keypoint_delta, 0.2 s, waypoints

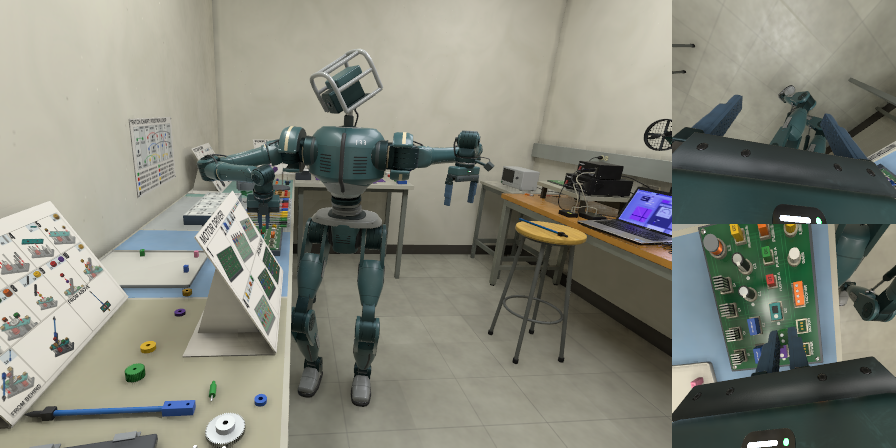R -246 406 1282, -6 94 33, 98 0 18, 13. L 447 276 1256, -1 100 0, -85 -1 -52, 110. Base. Camera 500, 1 29 96, 100 -5 0

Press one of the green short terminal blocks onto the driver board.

R521515505513499504501499499 L500500500 B500500500
